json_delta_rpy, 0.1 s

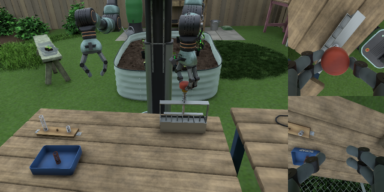R 585 -201 269, 24 12 -96, -39 92 1, 36, tips 0 -27 146, 12 26 146, -12 26 146. L 598 195 238, 1 0 -100, -78 -63 0, 37, tips 0 27 145, 12 -27 146, -12 -26 146. Base. Camera 1347 177 618, -84 -18 -50, -18 98 -4

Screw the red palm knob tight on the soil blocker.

{"right": {"grip": 0.29}, "left": {"position": {"x": 0.3, "y": -0.2, "z": 0.0}, "rotation": {"roll": -0.3, "pitch": 0.0, "yaw": -8.6}, "grip": 0.18}}
